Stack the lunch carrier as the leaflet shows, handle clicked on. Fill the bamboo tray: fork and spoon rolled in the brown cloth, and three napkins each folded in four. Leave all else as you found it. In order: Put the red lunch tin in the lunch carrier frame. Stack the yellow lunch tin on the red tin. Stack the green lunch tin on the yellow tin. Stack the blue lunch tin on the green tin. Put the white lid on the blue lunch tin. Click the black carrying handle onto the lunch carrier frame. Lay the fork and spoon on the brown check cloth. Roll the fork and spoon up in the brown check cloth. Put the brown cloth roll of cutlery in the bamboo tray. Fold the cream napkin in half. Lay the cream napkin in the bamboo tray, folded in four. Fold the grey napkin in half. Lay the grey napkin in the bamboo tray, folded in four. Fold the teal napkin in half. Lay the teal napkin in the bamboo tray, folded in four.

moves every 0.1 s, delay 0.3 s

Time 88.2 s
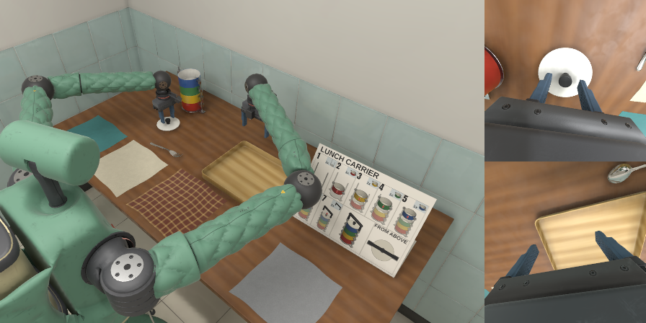C543 R509750571500600500574500432110e538712448 L405782635500600500433500426050e290706583

L500504498
L499503499
L500501499
L500500499
hold
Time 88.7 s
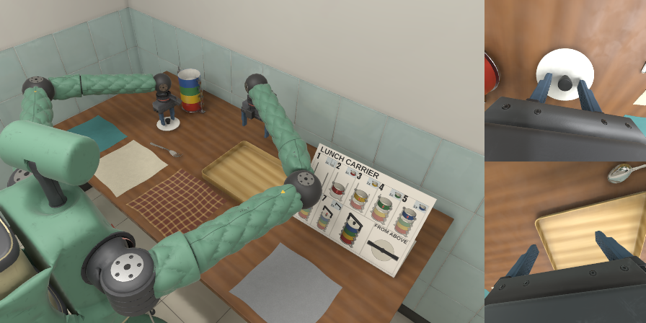C543 R509750571500600500574500432110e538712448 L405785635500600500433500426050e290707583

hold
L500497498500499500460
L500497498500499500460
L500498499500500500460
L500498499500500500464
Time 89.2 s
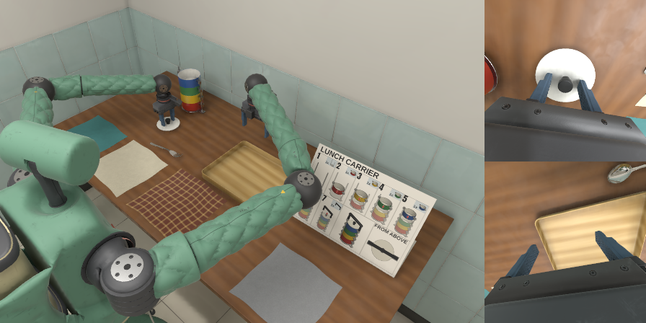C543 R509750571500600500574500432110e538712448 L404786635500600500433500426050e290707583

hold
hold
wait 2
L500492499
L500485499e507494502
L501478500
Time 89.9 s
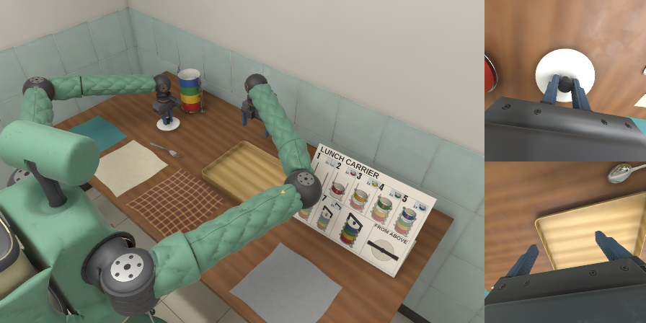C543 R509750571500600500574500432110e538712448 L405786635500600500433500425025e290708583

L501472500
L502465500
L502461500
L502458501
L501459500e509488502
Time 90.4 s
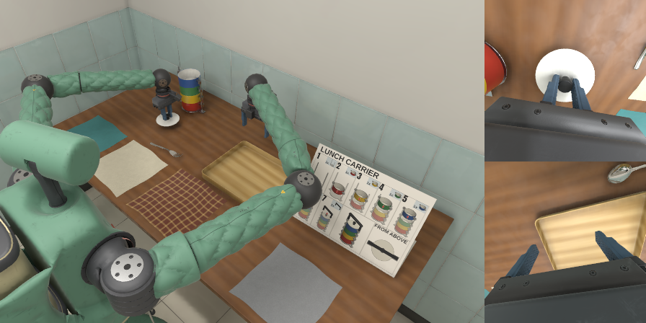C543 R509750571500600500574500432110e538712448 L405776635500600500433500425025e290704583

L502460500e510487502
L502459500e510489502
L502458500e513489503
L503458501e514487503
L504462503
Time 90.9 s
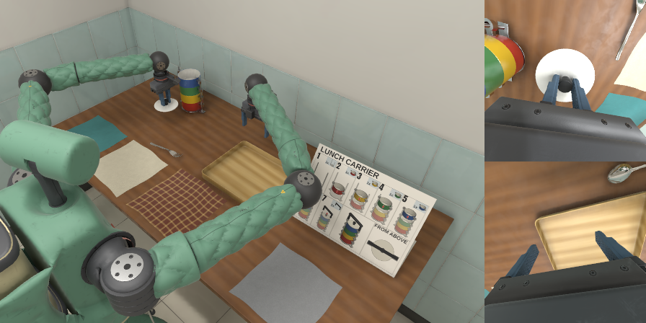C543 R509750571500600500574500432110e538712448 L406755636500600500433500425025e290697583

L505465505
L508471509
L512475515
L516483520
L519487525e538492508
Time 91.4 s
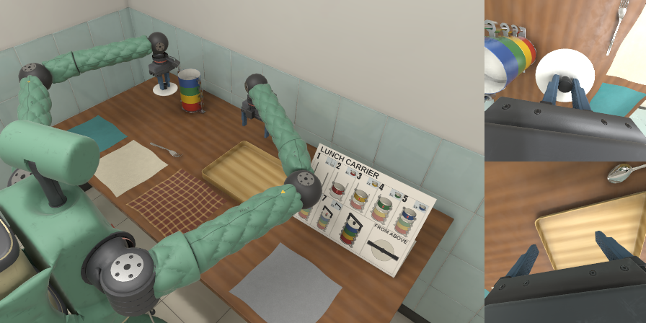C543 R509750571500600500574500432110e538712448 L408735639500600500433500425025e295691583

L520491528e541493508
L521493529e544497508
L522495529e547499507
L523495530e552500507
L522495530e553500505
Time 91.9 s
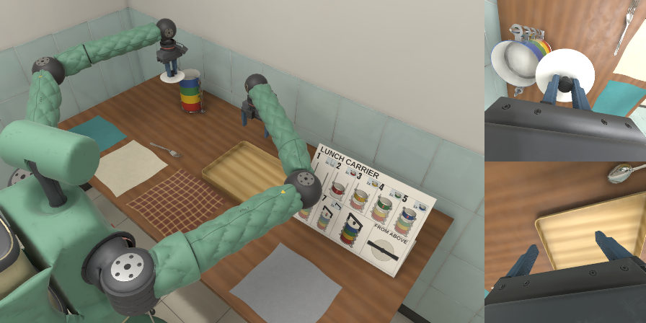C543 R509751571500600500574500432110e538712448 L418728652500600499433499425025e312686586

L521495529
L517499522
L510505513
L504510506
L501510501
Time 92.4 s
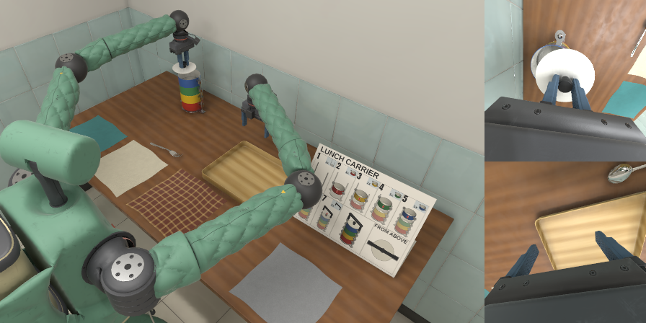C543 R509751571500600500574500432110e538712448 L429727668500600499433499425025e330685588

L500505499
L500501498
hold
hold
hold
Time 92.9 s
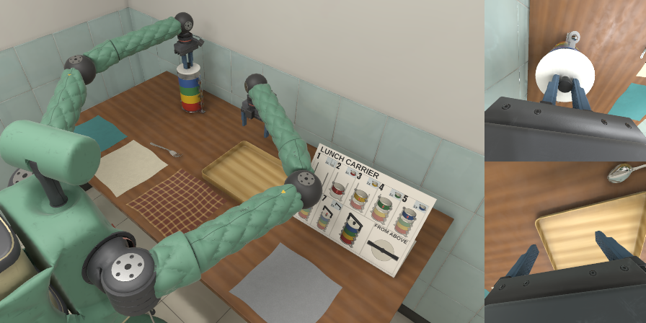C543 R509750571500600500574500432110e538712448 L432732672500600500433500425025e335687589

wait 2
L499500498
L499502499
L499502499
L500502498
L500502498
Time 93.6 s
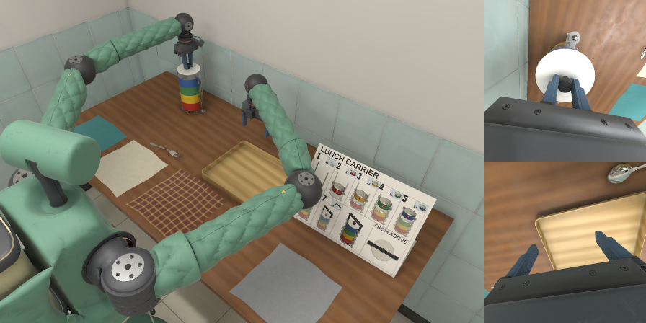C543 R509750571500600500574500432110e538712448 L432732672500600500433500425025e335688589

L500501498
L499501498
L499502498
L500502498
L500501498
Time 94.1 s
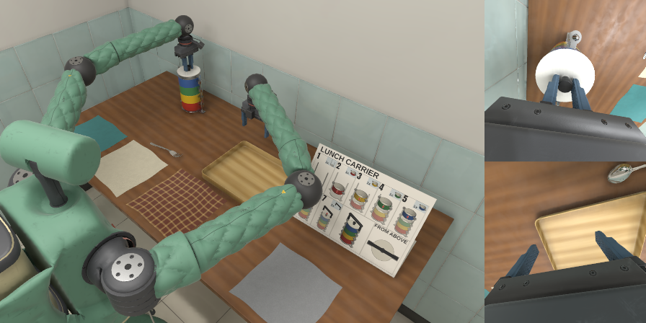C543 R509750571500600500574500432110e538712448 L432735673500600500433500425025e335689589

L500502498e514503500
L500502498
L500501499
L500501499
L500502498
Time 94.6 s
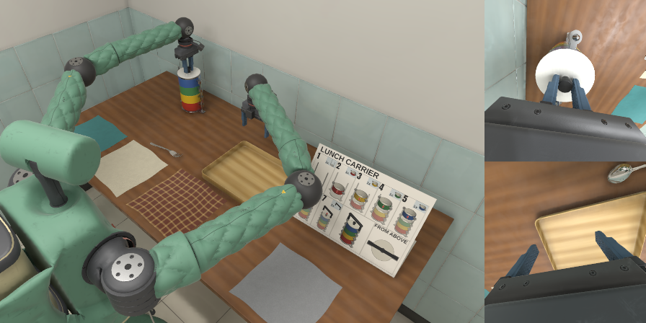C543 R509751571500600500574500432110e538712448 L431738672500600500433499425025e334689589

L499502498501500500500
L499502498
L500498498500500500500
hold
hold
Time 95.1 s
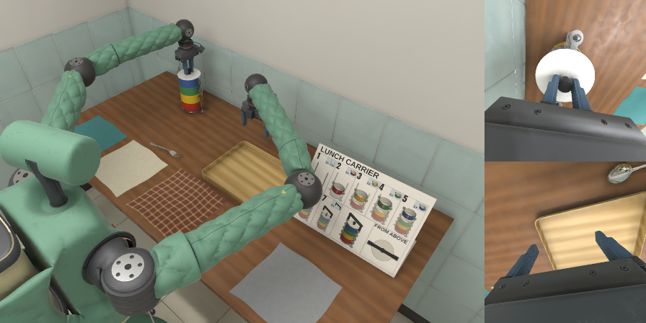C543 R509750571500600500574500432110e538712448 L431739672500600500433500425025e334690589

hold
hold
hold
L499498499500500500530
hold
hold
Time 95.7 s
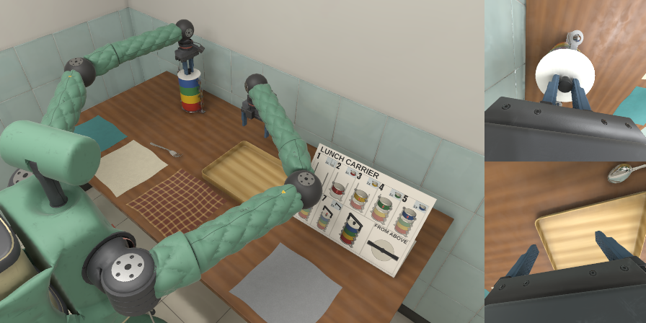C543 R509750571500600500574500432110e538712448 L432739672500600500433500425025e334690589

hold
hold
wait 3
L500491498
L500484498
L500477498
